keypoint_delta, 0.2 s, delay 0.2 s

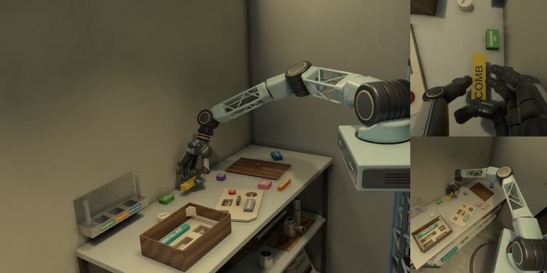R -107 773 1773, -32 87 -38, -81 -4 59, 27, tips 0 -26 175, 30 32 178, 0 25 179, -30 -25 119. Camera 838, -2 31 95, 100 6 0

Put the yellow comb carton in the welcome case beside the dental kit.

R493441411488499508512500491t500505498i500500500m500493498r500500501
